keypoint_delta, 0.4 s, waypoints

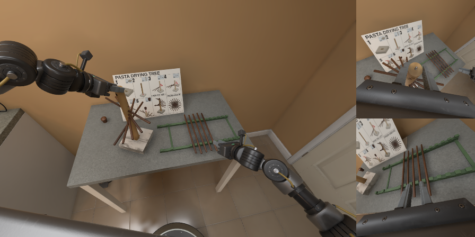R 204 640 407, -37 58 72, 93 26 27, 21. L -247 354 484, 42 64 64, 84 0 -55, 35. Base. Head 8 48. Camera 746, 0 74 67, 100 0 0

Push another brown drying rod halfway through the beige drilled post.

R520546504513500510514500504 L500499500471500519528500481 B500500500
